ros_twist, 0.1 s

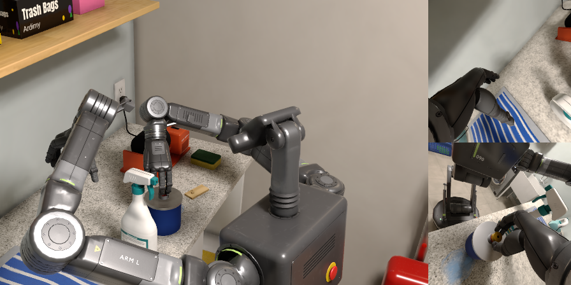R 452 -56 1016, -1 1 -100, -78 63 1, 22, tips 15 28 125, 24 66 125, 6 65 126, -10 40 66, -21 39 60. L 497 192 1169, 0 0 -100, -100 0 0, 96, tips 15 12 123, 21 -106 124, 4 -106 125, -13 -107 122, -28 -104 102. Base. Camera -387 833 1831, 53 -70 -48, -78 -62 5

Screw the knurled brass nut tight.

right_twist: {linear: {x: -0.001, y: -0.001, z: 0.003}, angular: {x: -0.06, y: 0.03, z: -1.30}}
right_gripper: {position: 0.007}
right_thumb: {thumb_x: 0.000, thumb_y: 0.012, thumb_z: -0.008}
right_index: {index_x: 0.001, index_y: 0.031, index_z: 0.001}
right_middle: {middle_x: 0.000, middle_y: -0.019, middle_z: -0.008}
right_ring: {ring_x: 0.000, ring_y: 0.000, ring_z: 0.000}
right_little: {little_x: 0.000, little_y: 0.000, little_z: 0.000}
left_twist: {linear: {x: 0.000, y: 0.000, z: 0.000}, angular: {x: 0.00, y: 0.00, z: 0.00}}
left_gripper: {position: 0.096}
left_thumb: {thumb_x: 0.000, thumb_y: 0.000, thumb_z: 0.000}
left_index: {index_x: 0.000, index_y: 0.000, index_z: 0.000}
left_middle: {middle_x: 0.000, middle_y: 0.000, middle_z: 0.000}
left_ring: {ring_x: 0.000, ring_y: 0.000, ring_z: 0.000}
left_little: {little_x: 0.000, little_y: 0.000, little_z: 0.000}
cmd_vel: {linear: {x: 0.000, y: 0.000}, angular: {z: 0.00}}
